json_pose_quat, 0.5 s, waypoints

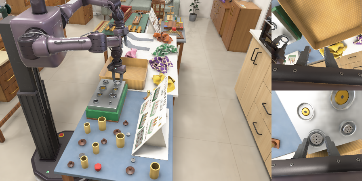R 445 97 137, 0 0 -100, -91 40 0, 43. L 483 308 306, 20 -17 -96, 66 76 0, 36. Base. Camera 537 -1143 937, 2 81 -58, 100 -1 3
{"right": {"position": [0.445, 0.097, 0.137], "rotation": [0.000, -0.546, 0.838, 0.001], "gripper": 0.043}, "left": {"position": [0.483, 0.308, 0.306], "rotation": [0.124, 0.347, 0.929, -0.047], "gripper": 0.036}, "base": [0.000, 0.000, 0.000]}

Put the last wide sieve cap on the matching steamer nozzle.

{"right": {"position": [0.423, 0.018, 0.173], "rotation": [0.001, -0.545, 0.838, 0.000], "gripper": 0.047}, "left": {"position": [0.483, 0.307, 0.306]}}
